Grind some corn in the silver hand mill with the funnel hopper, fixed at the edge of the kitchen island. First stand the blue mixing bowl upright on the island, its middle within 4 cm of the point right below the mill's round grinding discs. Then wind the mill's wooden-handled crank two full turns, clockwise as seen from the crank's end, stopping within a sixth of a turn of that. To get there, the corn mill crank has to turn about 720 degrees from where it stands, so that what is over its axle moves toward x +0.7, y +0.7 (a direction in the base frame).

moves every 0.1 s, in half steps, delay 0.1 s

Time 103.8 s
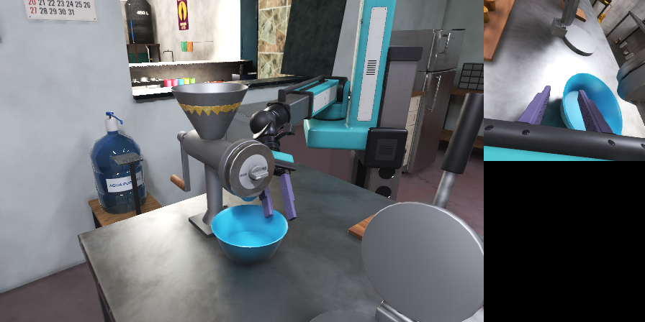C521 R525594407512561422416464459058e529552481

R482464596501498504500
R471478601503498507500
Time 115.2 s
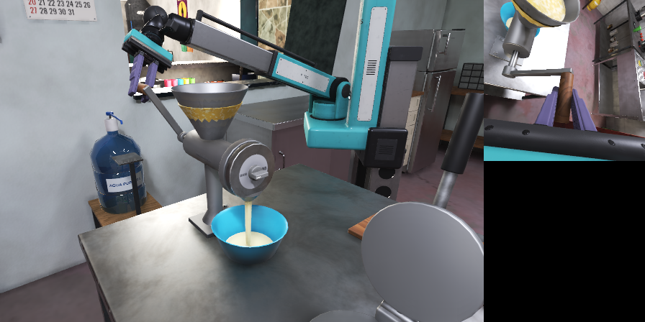C521 R433534447495570429433444450026e457493510

R441602458
R454610468
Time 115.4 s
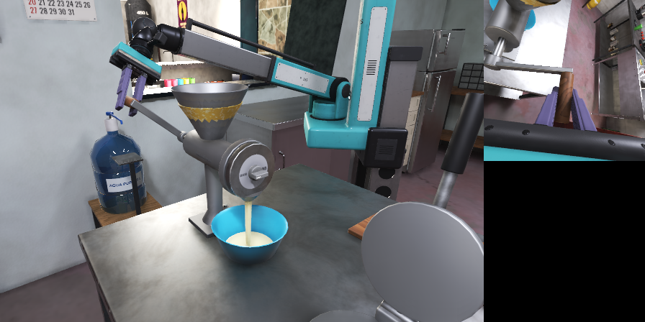C521 R427543442495570429433445450026e450500505

R467612478
R479620486
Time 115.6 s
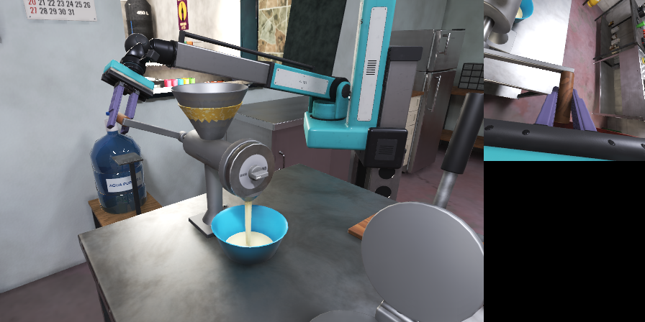C521 R422554438495570429433445450025e446510501

R491632492
R504630502
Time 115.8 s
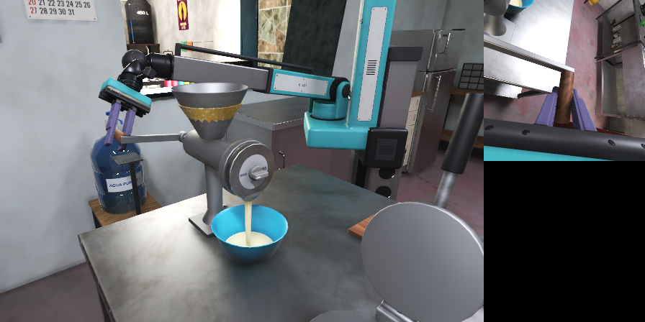C521 R420565437495571430433445450026e444520500

R520616515
R533608525
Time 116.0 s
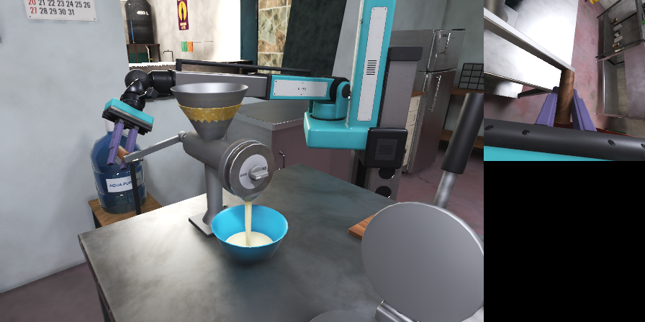C521 R420578437494570429434444450025e445532500

R543606535
R558598543500500500500
